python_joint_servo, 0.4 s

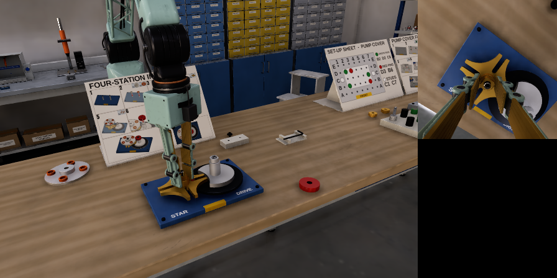R joints 0 43 102 0 34 -29, 811 -4 72, 0 0 -100, -48 87 0, 35. Torso joints 100. Camera 1469 -189 494, -84 34 -43, 41 91 -6
arm.servo_j([0.006, 0.752, 1.786, 0.002, 0.601, -0.514])
arm.gripper.move(0.035)
torso.move(0.100)

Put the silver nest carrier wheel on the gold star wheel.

arm.servo_j([0.006, 0.754, 1.788, 0.003, 0.598, -0.514])
arm.gripper.move(0.049)
